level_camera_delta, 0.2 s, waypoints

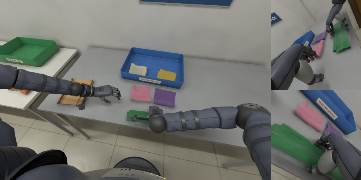R 92 622 271, 0 100 1, 16 -2 99, 63, tips 15 9 125, 21 87 125, 4 87 125, -13 85 122, -27 85 110. L -133 573 367, 36 93 9, -90 37 -23, 50, tips 15 -15 124, 21 -79 125, 4 -79 125, -13 -79 122, -28 -81 109. Base. Head 10 52. Camera 640, 0 79 61, 100 0 0

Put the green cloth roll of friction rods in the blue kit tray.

R498500493500500500484t500507500i500495500m500497500r500496500l499499498 L500500500500500500501t500500500i500500500m500500500r500500500l500500500 B500500500 E500500
